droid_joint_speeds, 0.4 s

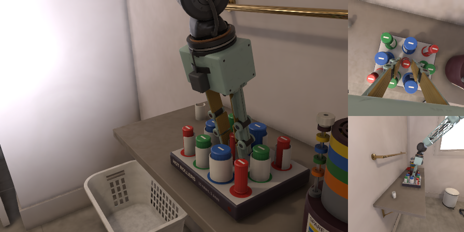R joints 17 59 70 9 37 -28, 1048 -273 88, 26 2 -97, 9 -100 0, 42. Torso joints 153. Camera 635 -748 439, 44 80 -41, 86 -51 -7

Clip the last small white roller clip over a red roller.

[0.00, -0.15, -0.05, 0.01, 0.21, -0.11, 0.76, 0.000]
